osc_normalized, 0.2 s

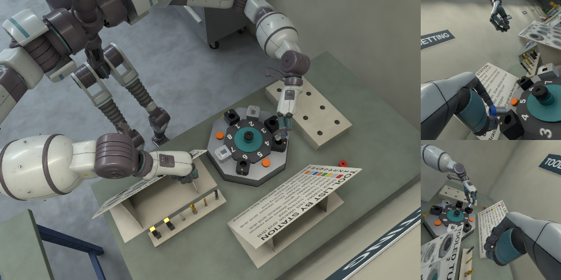R 715 -157 351, 1 0 -100, 64 77 1, 0, tips 22 51 152, 34 63 154, 8 63 154. L 797 262 167, 36 -31 -88, -45 77 -45, 14, tips 21 -33 153, 23 -79 155, 9 -55 79. Base. Camera 1031 -276 1164, -37 28 -89, 71 70 -7

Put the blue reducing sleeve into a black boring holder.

[0.000, 0.000, 0.000, 0.000, 0.000, 0.000, 1.00, 0.000, 0.000, 0.000, 0.000, 0.000, 0.000, 0.000, 0.000, 0.000, -0.046, -0.182, 0.021, 0.114, -0.166, -0.104, 0.99, 0.000, 0.000, 0.000, 0.000, 0.000, 0.000, 0.000, 0.000, 0.000, 0.000, 0.000, 0.000]
